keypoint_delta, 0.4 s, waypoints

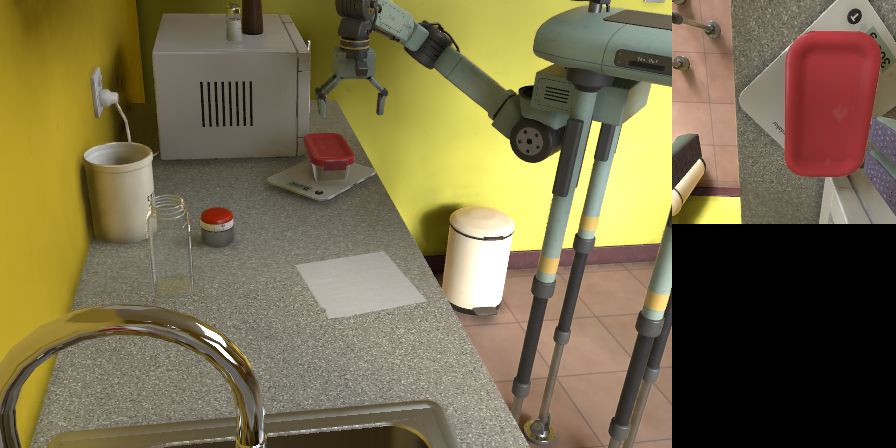R 51 491 1498, 0 100 1, -98 0 -20, 120. Camera 647, 2 46 89, 100 -4 0

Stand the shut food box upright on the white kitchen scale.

done
